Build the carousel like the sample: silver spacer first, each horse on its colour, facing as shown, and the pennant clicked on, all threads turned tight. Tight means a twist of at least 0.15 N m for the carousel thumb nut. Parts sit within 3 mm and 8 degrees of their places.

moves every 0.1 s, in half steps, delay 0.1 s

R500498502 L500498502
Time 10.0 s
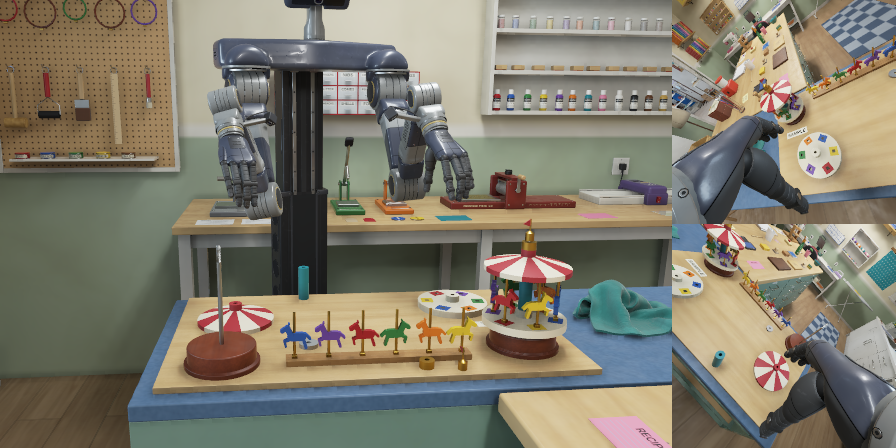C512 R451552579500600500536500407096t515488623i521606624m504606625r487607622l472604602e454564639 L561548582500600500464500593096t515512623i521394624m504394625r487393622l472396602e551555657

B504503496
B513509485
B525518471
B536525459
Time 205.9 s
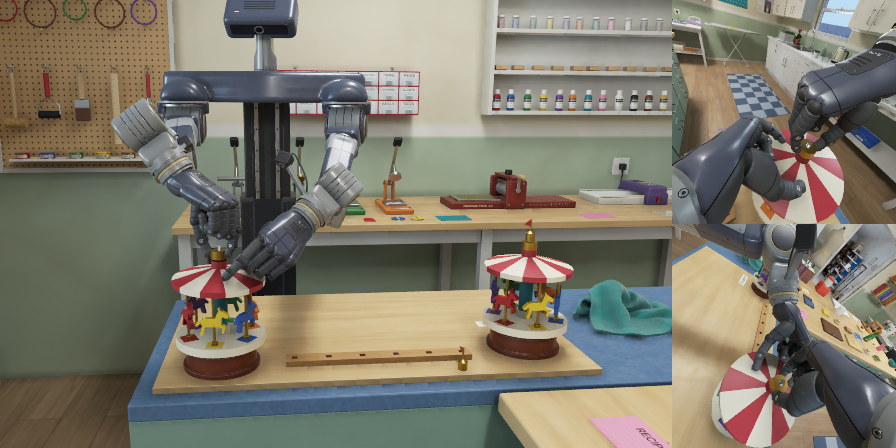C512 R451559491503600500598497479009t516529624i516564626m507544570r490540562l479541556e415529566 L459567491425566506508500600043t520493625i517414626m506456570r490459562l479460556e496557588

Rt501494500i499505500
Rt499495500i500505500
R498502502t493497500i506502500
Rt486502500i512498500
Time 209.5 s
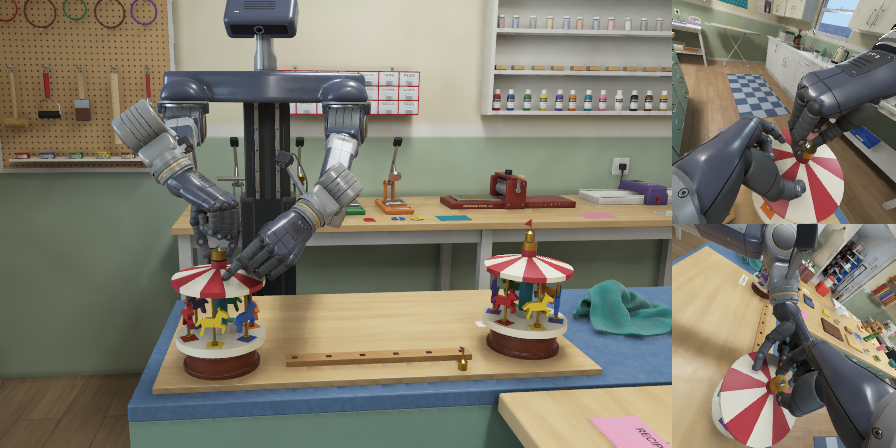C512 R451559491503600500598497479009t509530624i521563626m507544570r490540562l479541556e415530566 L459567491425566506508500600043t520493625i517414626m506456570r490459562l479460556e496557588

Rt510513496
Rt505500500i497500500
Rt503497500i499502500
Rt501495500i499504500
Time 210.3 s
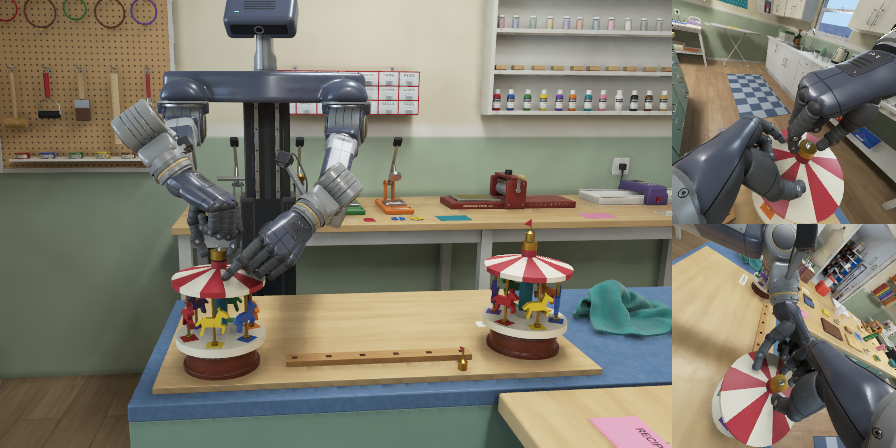C512 R451559491503600500598497479017t511524624i520569625m507544570r490540562l479541556e415530566 L459567491425566506508500600043t520493625i517414626m506456570r490459562l479460556e496557588

Rt490508500i509492500
Rt499510500i501491499
Rt507512499i494488498
Rt510512499i493487497
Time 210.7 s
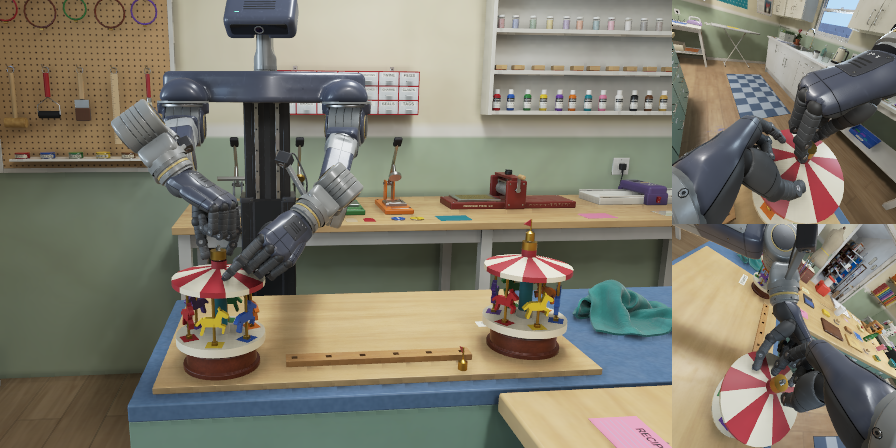C512 R451559491503600500598497479002t500534624i531559626m507544570r490540562l479541556e415530566 L459567491425566506508500600043t520493625i517414626m506456570r490459562l479460556e496557588

Rt511507499i494490497
Rt511506499
Rt511507498i493491496
Rt511508498i493491496
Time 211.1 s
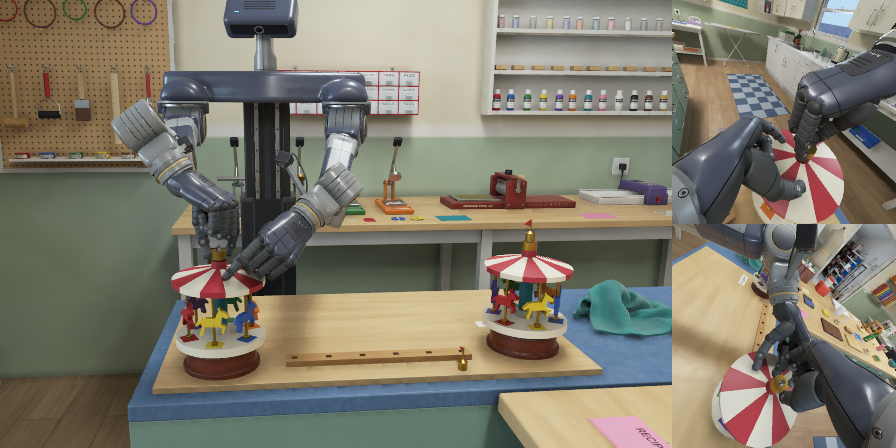C512 R451559491503600500598497479003t504533624i529559626m507544570r490540562l479541556e415530566 L459567491425566506508500600043t520493625i517414626m506456570r490459562l479460556e496557588

Rt512508497i493490495
Rt511510497i493489496
Rt511511496i494489496
R498500502t509512496i495488496
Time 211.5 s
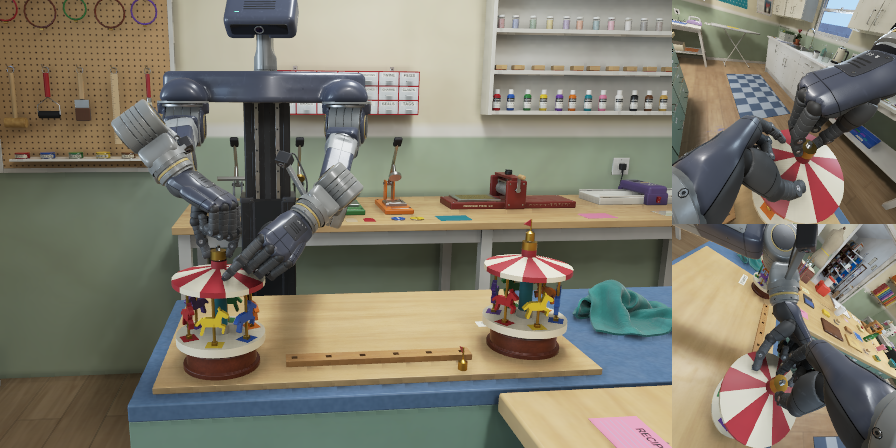C512 R451560491503600500598497479009t511530624i520564626m507544570r490540562l479541556e415530566 L459567491425566506508500600043t520493625i517414626m506456570r490459562l479460556e496557588

Rt508512496
Rt503498500i498501500
Rt501495500i499504500
Rt500495500i500504500
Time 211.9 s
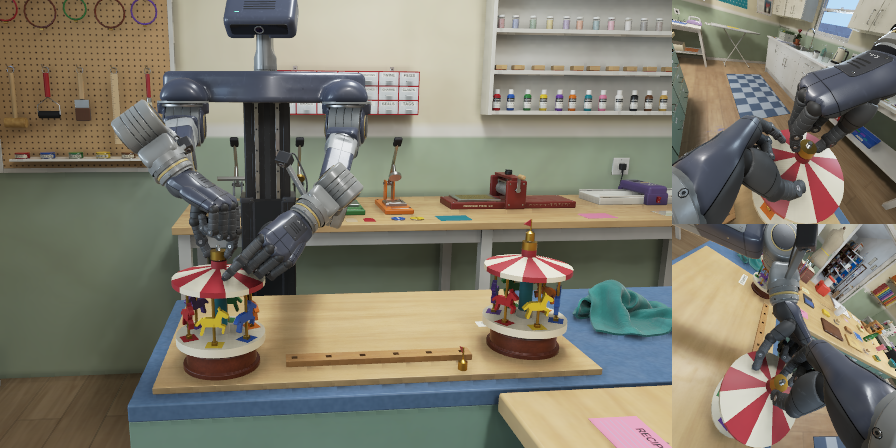C512 R451560491503600500598497479012t517528624i515566626m507544570r490540562l479541556e415530566 L459567491425566506508500600043t520493625i517414626m506456570r490459562l479460556e496557588

Rt495497500i505503500
Rt487501500i511499500
Rt484505500i515494500
Rt486507500i512492500
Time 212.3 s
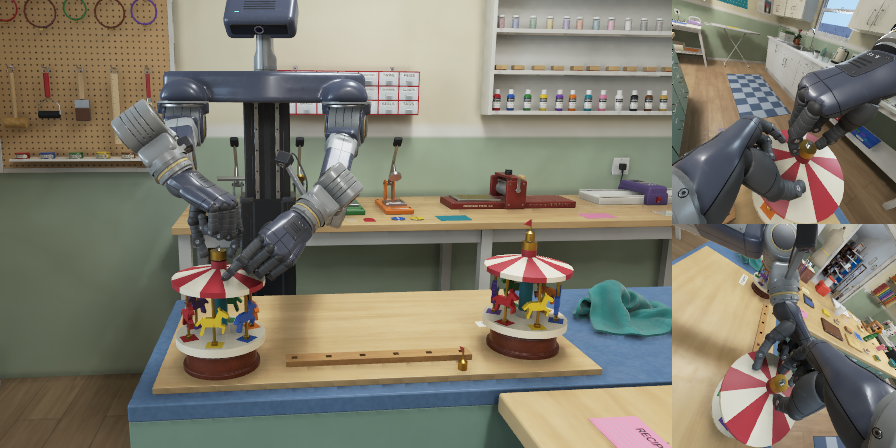C512 R451560491503600500598497479016t508525624i523568626m507544570r490540562l479541556e415530566 L459567491425566506508500600043t520493625i517414626m506456570r490459562l479460556e496557588

Rt495509499i504492499
Rt505511499i497490498
Rt510513499i493488497
Rt511507500
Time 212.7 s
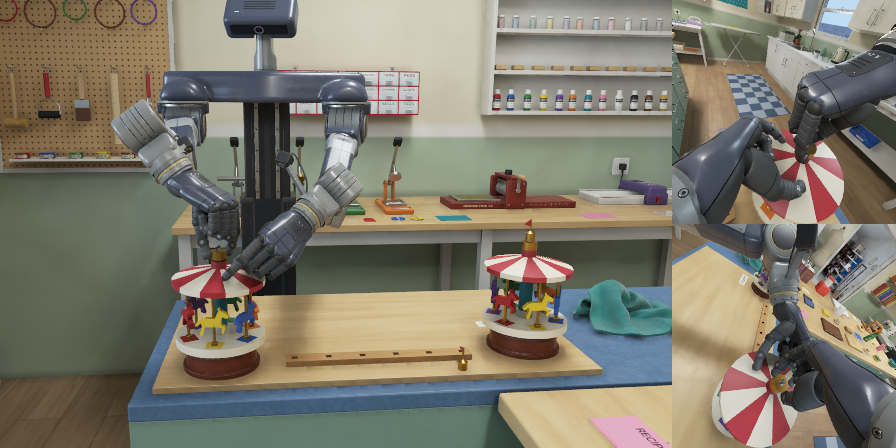C512 R451560491503600500598497479001t502535624i530558625m507544570r490540562l479541556e415530566 L459567491425566506508500600043t520493625i517414626m506456570r490459562l479460556e496557588

Ri494491497
Rt510506499
Rt511506498i494492496
Rt512507497i493491496
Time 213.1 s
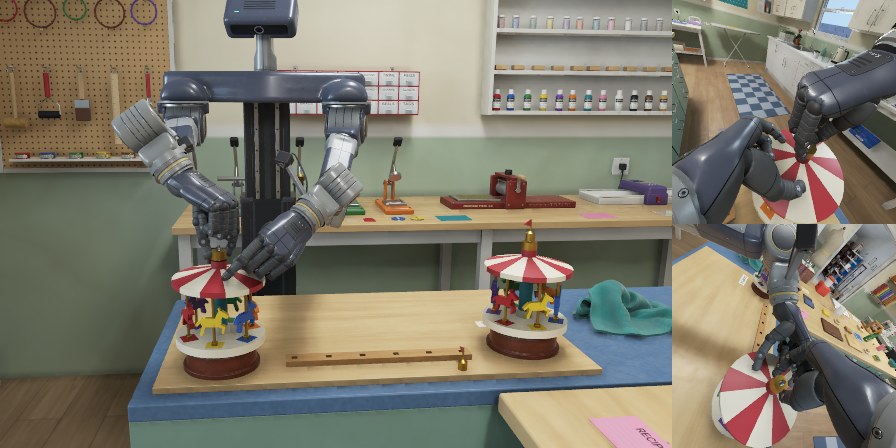C512 R451559491503600500598497479003t504534624i528559626m507544570r490540562l479541556e415530566 L459567491425566506508500600043t520493625i517414626m506456570r490459562l479460556e496557588

Rt512508497i492491496
Rt512510497i493490496
Rt511511496i495488496
hold
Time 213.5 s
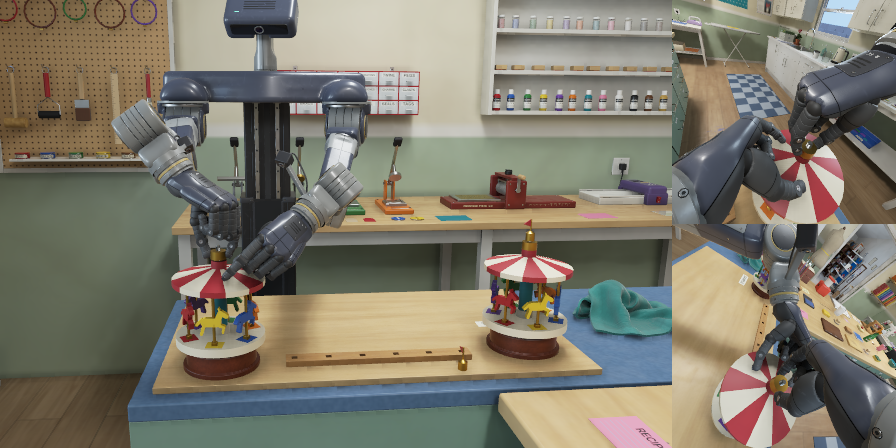C512 R451560491503600500598497479009t512529624i519564626m507544570r490540562l479541556e415530566 L459567491425566506508500600043t520493625i517414626m506456570r490459562l479460556e496557588

Rt504499500i497500500
Rt502496500i498503500
Rt502495500i499505500
Rt497496499i502503499
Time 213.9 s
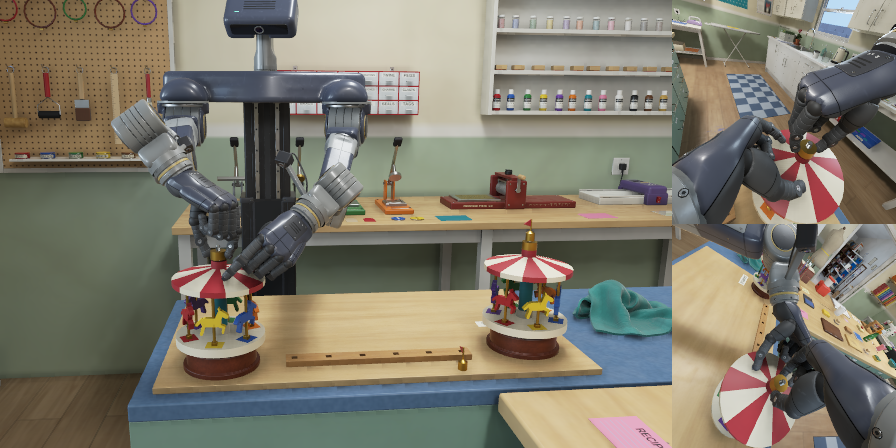C512 R451559491503600500598497479014t517526624i515566626m507544570r490540562l479541556e415530566 L459567491425566506508500600043t520493625i517414626m506456570r490459562l479460556e496557588

Rt491499500i509501500
R500502502t485504500i514496500
Rt485508500i514493500
Rt491509500i507492499
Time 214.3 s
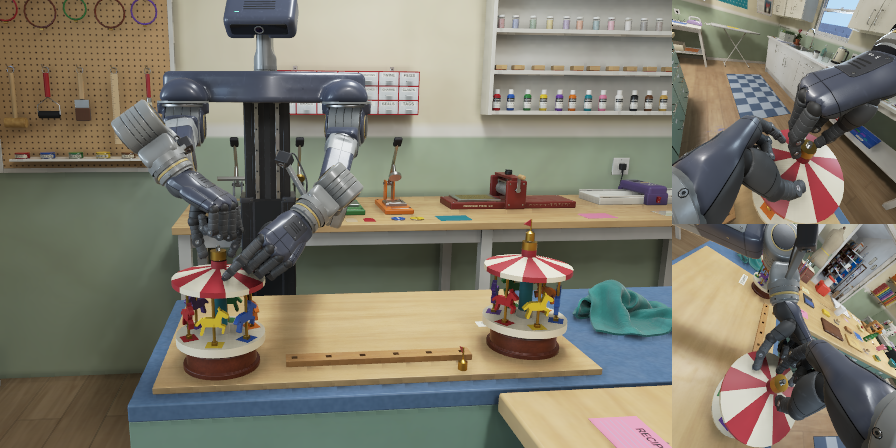C512 R451560491503600500598497479014t505526624i527566626m507544570r490540562l479541556e415530566 L459567491425566506508500600043t520493625i517414626m506456570r490459562l479460556e496557588

Rt501510500i500490499
Rt508512499i494488497
Rt510512498i493488496
Rt510507499i494491497
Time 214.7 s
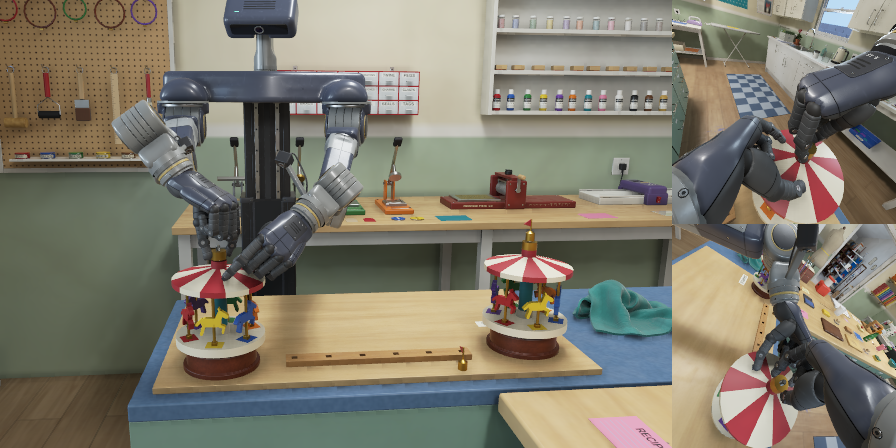C512 R451560491503600500598497479001t502535624i530558626m507544570r490540562l479541556e415530566 L459567491425566506508500600043t520493625i517414626m506456570r490459562l479460556e496557588

Rt510506499i494491497
Rt511506499i493492497
Rt512507498i493491496
Rt513509497i494491496
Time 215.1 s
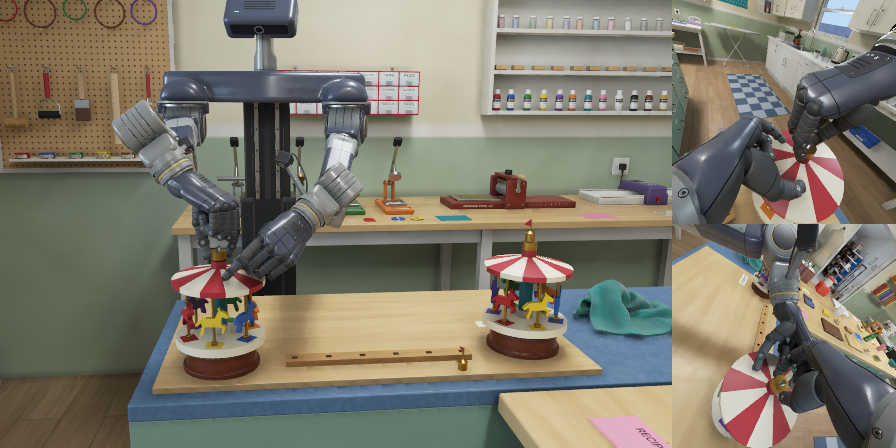C512 R451560491503600500598497479005t504532624i526560626m507544570r490540562l479541556e415530566 L459567491425566506508500600043t520493625i517414626m506456570r490459562l479460556e496557588

Rt513510497i494490496
Rt512511496i494489496
Rt510512496
Rt508513496i498487496
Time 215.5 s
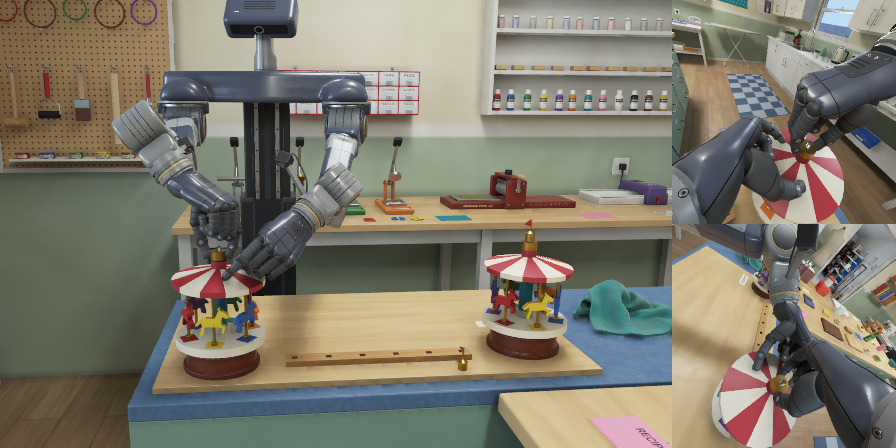C512 R451560491503600500598497479010t513528624i518564626m507544570r490540562l479541556e415530566 L459567491425566506508500600043t520493625i517414626m506456570r490459562l479460556e496557588

Rt503498500i498502500
Rt502495500i499505500
Rt499496500
Rt493498500i506502500
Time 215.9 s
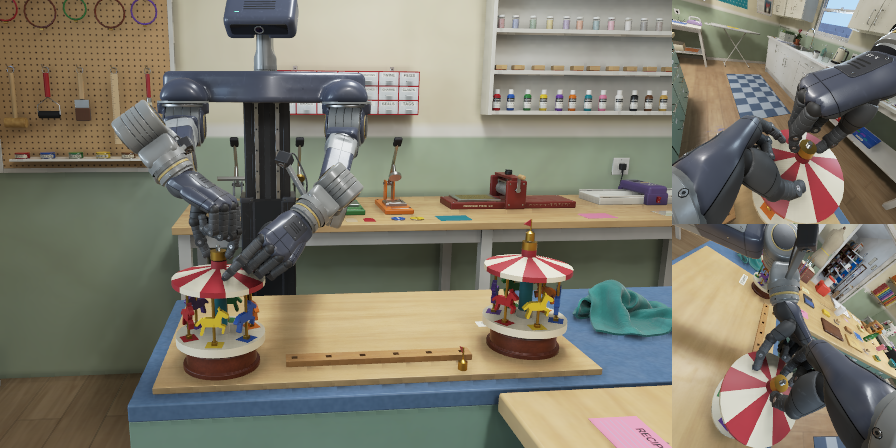C512 R451560491503600500598497479015t517525624i515567626m507544570r490540562l479541556e415530566 L459567491425566506508500600043t520493625i517414626m506456570r490459562l479460556e496557588

Rt486502500i512498500
Rt484506500i515494500
Rt489508500i511492500
Rt498510499i503491499
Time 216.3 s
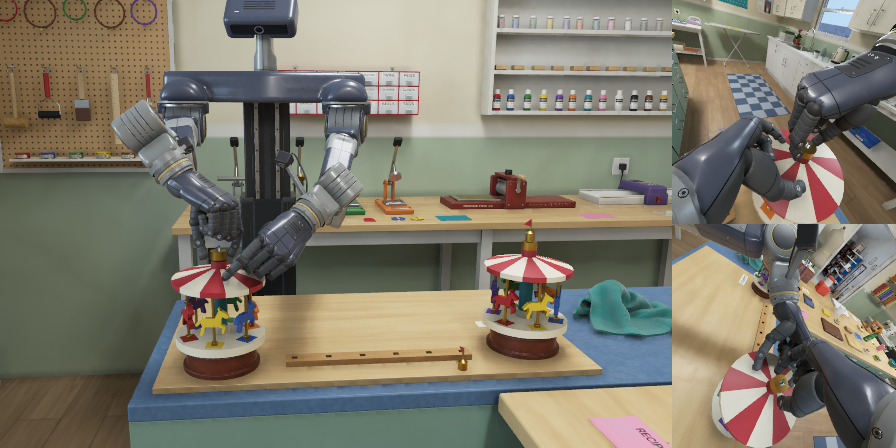C512 R451560491503600500598497479012t501528624i529565626m507544570r490540562l479541556e415530566 L459567491425566506508500600043t520493625i517414626m506456570r490459562l479460556e496557588

Rt506512499i496489498
Rt510512498i493487496
Rt510507499i493490497
Rt510507499
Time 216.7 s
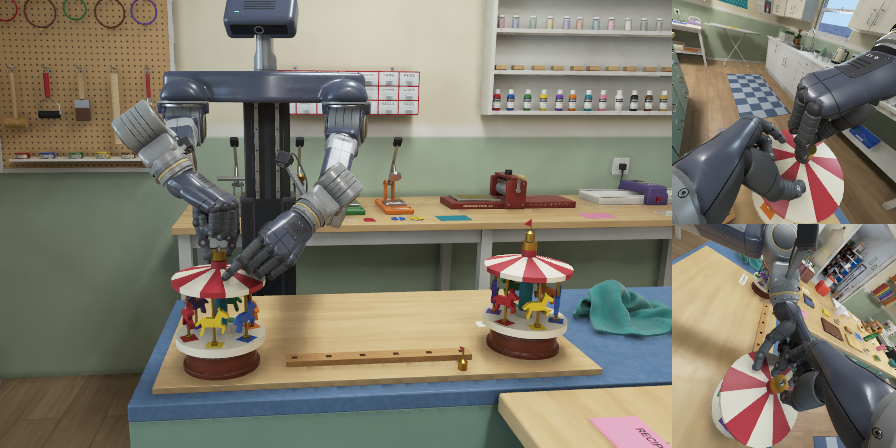C512 R451560491503600500598497479001t502535624i530558626m507544570r490540562l479541556e415530566 L459567491425566506508500600043t520493625i517414626m506456570r490459562l479460556e496557588

Rt510507499i493491497
Rt511508498i493491496
Rt512508497i493491495
Rt513509497i494490496
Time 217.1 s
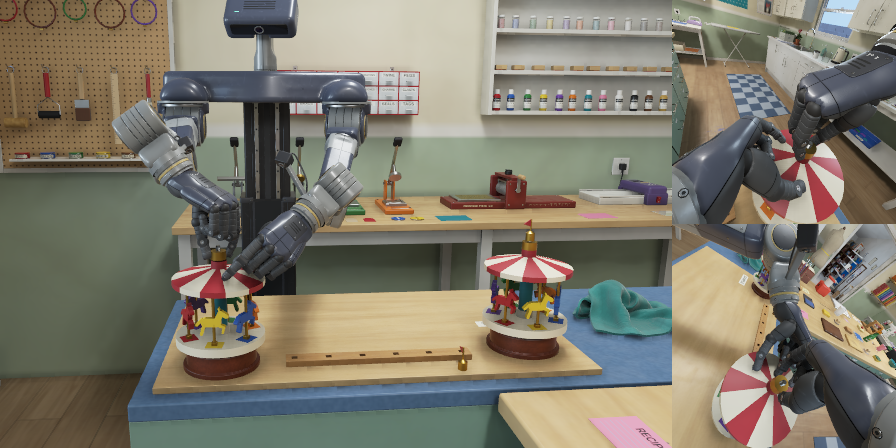C512 R451560491503600500598497479006t505531624i525561626m507544570r490540562l479541556e415530566 L459567491425566506508500600043t520493625i517414626m506456570r490459562l479460556e496557588

Rt512511496i494489496
Rt511512496i495488496
Rt510513496
Rt504499500i498501500
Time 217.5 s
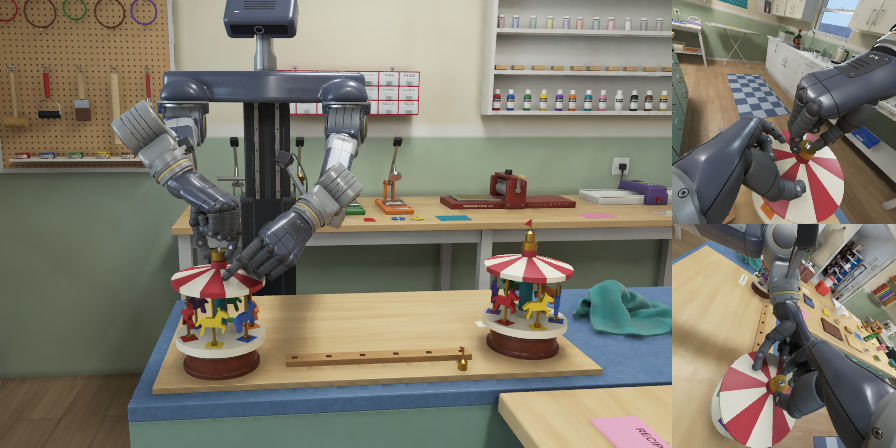C512 R451560491503600500598497479010t514529624i516564626m507544570r490540562l479541556e415530566 L459567491425566506508500600043t520493625i517414626m506456570r490459562l479460556e496557588

Rt502496500i499504500
Rt501495500i500504500
Rt497497500i504502500
Rt489500500i510499500
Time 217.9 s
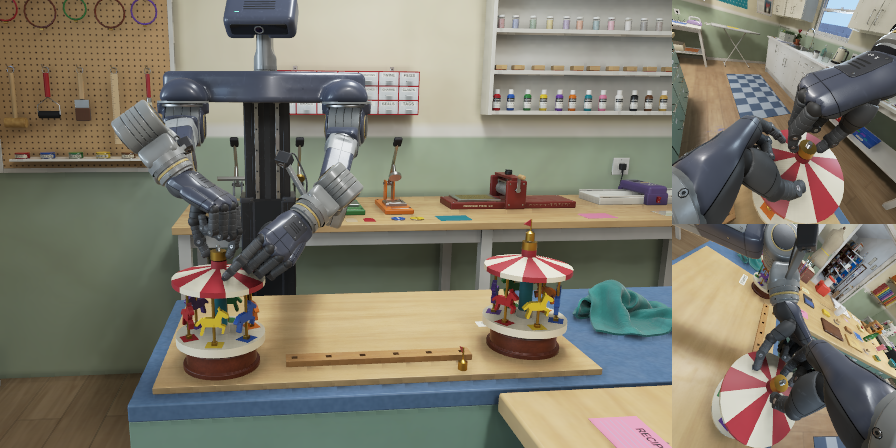C512 R451560491503600500598497479017t517524624i515568626m507544570r490540562l479541556e415530566 L459567491425566506508500600043t520493625i517414626m506456570r490459562l479460556e496557588

Rt484505500i514495500
Rt485508500i513493500
Rt494509499i506492499
Rt503511499i498490498
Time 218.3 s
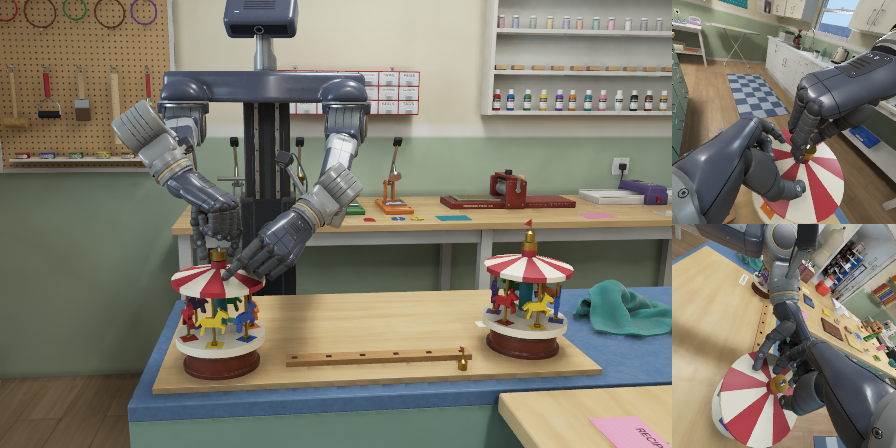C512 R451560491503600500598497479009t499529624i531563626m507544570r490540562l479541556e415530566 L459567491425566506508500600043t520493625i517414626m506456570r490459562l479460556e496557588

Rt509512499i493488497
Rt511507500
hold
Rt510506499i494492497
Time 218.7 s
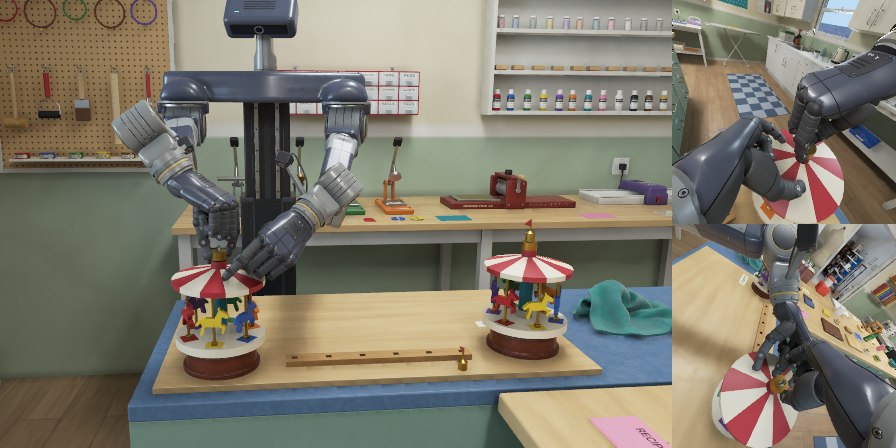C512 R451560491503600500598497479002t503534624i529559626m507544570r490540562l479541556e415530566 L459567491425566506508500600043t520493625i517414626m506456570r490459562l479460556e496557588

Rt510507498i494491496
R498502502t511508497i493491496
Rt512509497i494491496
Rt512510497i494490496
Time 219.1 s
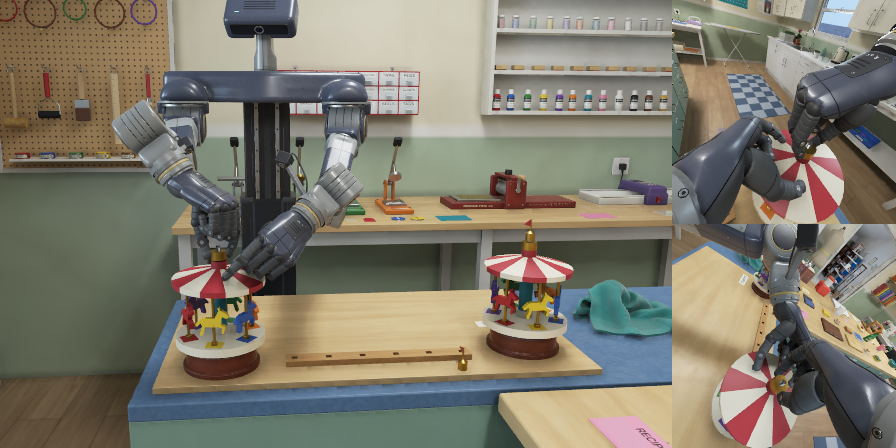C512 R451560491503600500598497479006t506532624i525561626m507544570r490540562l479541556e415530566 L459567491425566506508500600043t520493625i517414626m506456570r490459562l479460556e496557588

Rt511511496i495489496
Rt509512496i496488496
Rt504499500i496501500
Rt502497500i498503500
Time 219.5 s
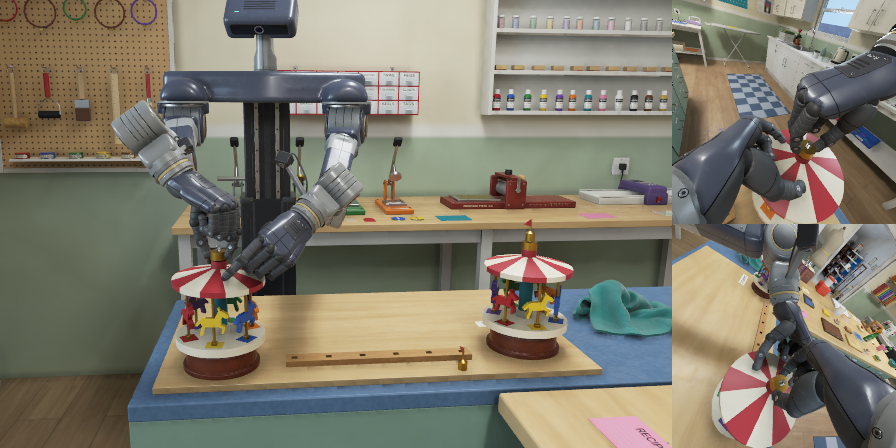C512 R451560491503600500598497479010t515529624i516564626m507544570r490540562l479541556e415530566 L459567491425566506508500600043t520493625i517414626m506456570r490459562l479460556e496557588

Rt501495500i499505500
Rt499496500i502503500
Rt492498500i507501500
Rt486503500i513497500
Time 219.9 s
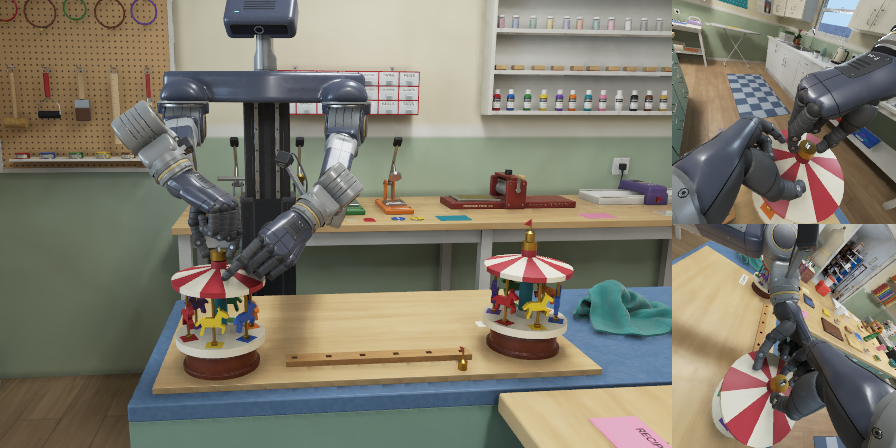C512 R451560491503600500598497479017t515524624i516569626m507544570r490540562l479541556e415530566 L459567491425566506508500600043t520493625i517414626m506456570r490459562l479460556e496557588

Rt484507500i514493500
Rt490509500i509492500
Rt499510499i501491498
Rt507512499i495489497
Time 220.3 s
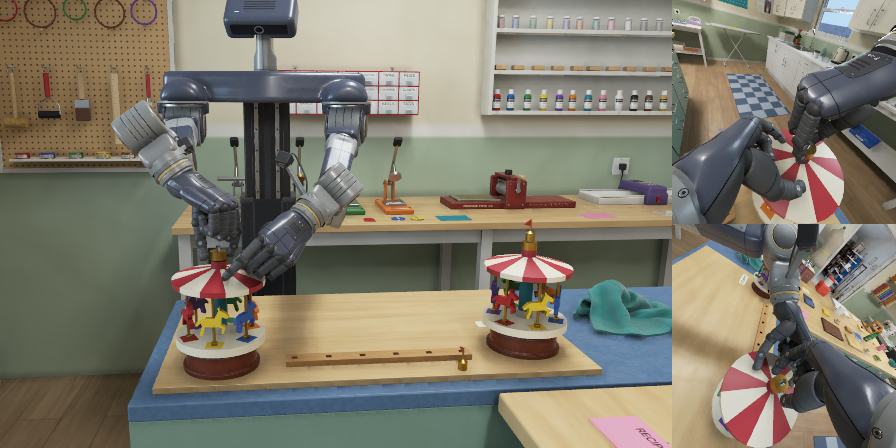C512 R451560491503600500598497479006t499531624i531561626m507544570r490540562l479541556e415530566 L459567491425566506508500600043t520493625i517414626m506456570r490459562l479460556e496557588

Rt510512498i493488496
Rt510506500i494491498
Rt511506499
Ri494492497
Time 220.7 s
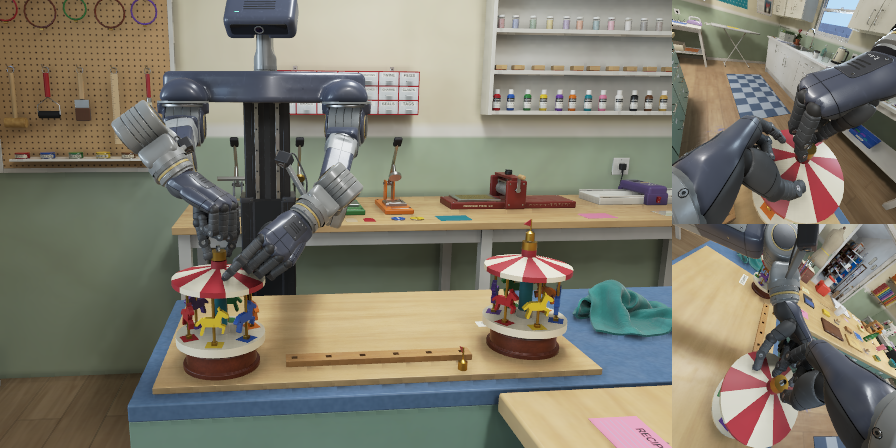C512 R451560491503600500598497479001t502535624i528559626m507544570r490540562l479541556e415530566 L459567491425566506508500600043t520493625i517414626m506456570r490459562l479460556e496557588

Rt512507498i494491496
Rt512508497i493491496
Rt513509497i494490496
Rt512511496i494489496
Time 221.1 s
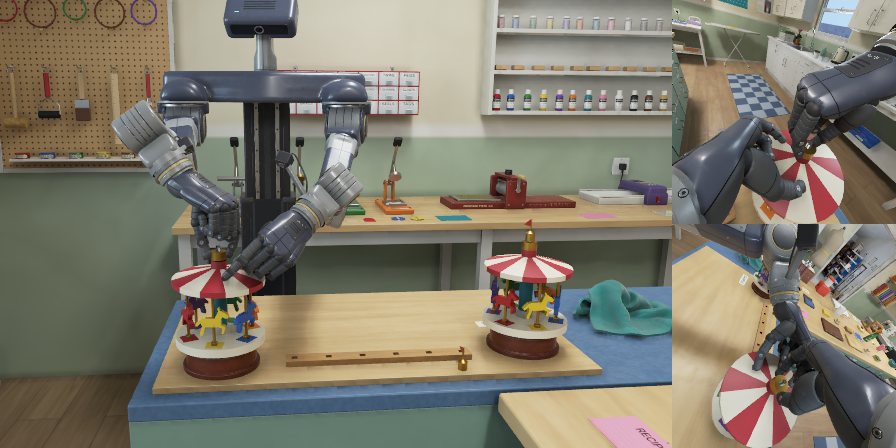C512 R451560491503600500598497479008t508530624i522562626m507544570r490540562l479541556e415530566 L459567491425566506508500600043t520493625i517414626m506456570r490459562l479460556e496557588

Rt511512496i496488496
hold
Rt503499500i498502500
Rt502496500i499505500
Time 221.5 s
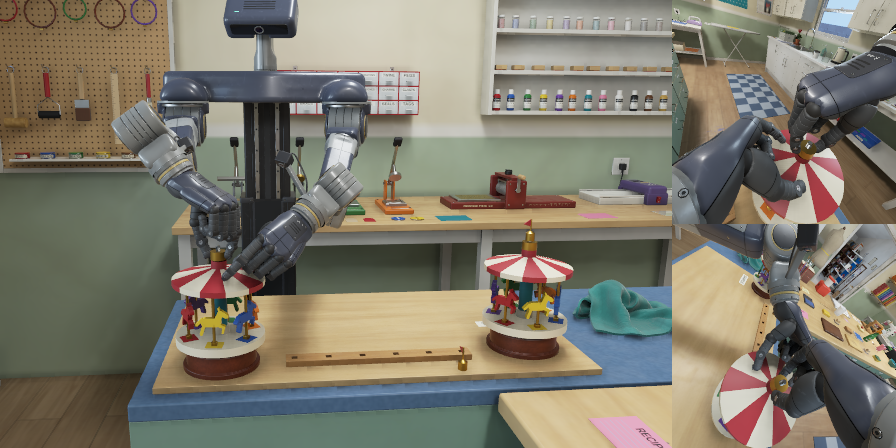C512 R451560491503600500598497479010t516528624i516564626m507544570r490540562l479541556e415530566 L459567491425566506508500600043t520493625i517414626m506456570r490459562l479460556e496557588

Rt500495500
Rt495497500i505502500
Rt488501500i511499500
Rt484506500i515494500
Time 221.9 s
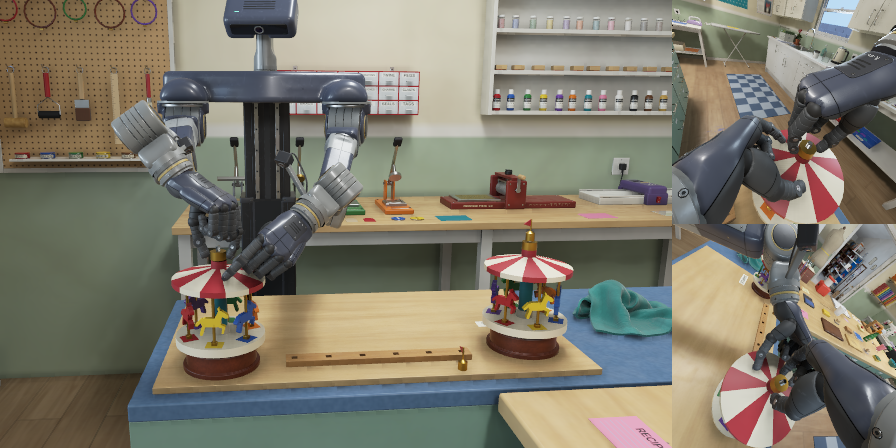C512 R451560491503600500598497479017t514524624i518568626m507544570r490540562l479541556e415530566 L459567491425566506508500600043t520493625i517414626m506456570r490459562l479460556e496557588

Rt486508499i512493499
Rt495509499i504492499
Rt504511499i496490498
Rt510512499i493487497
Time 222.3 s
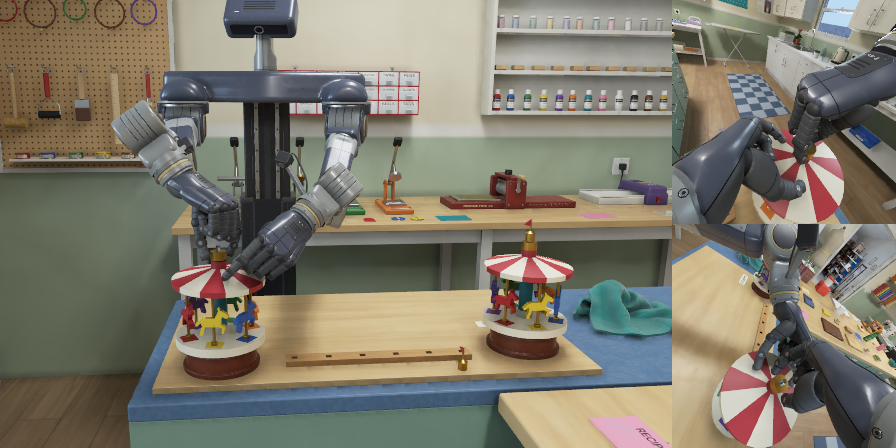C512 R451560491503600500598497479004t499533624i531560625m507544570r490540562l479541556e415530566 L459567491425566506508500600043t520493625i517414626m506456570r490459562l479460556e496557588

Rt511507500i494490498
Ri494491497
Rt511507499
Rt511507498i493491496
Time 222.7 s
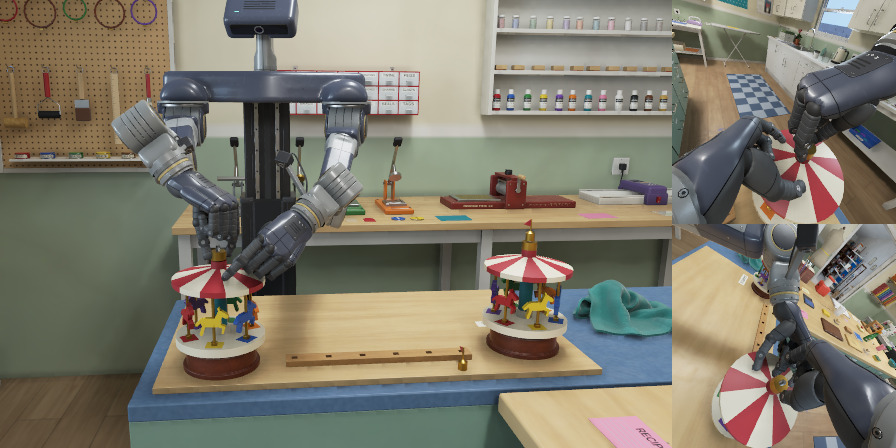C512 R451560491503600500598497479003t503534624i528559626m507544570r490540562l479541556e415530566 L459567491425566506508500600043t520493625i517414626m506456570r490459562l479460556e496557588

Rt512508497i493491496
Rt513509497i493490496
R498502500t513510497i494489496
Rt512512496i495488496
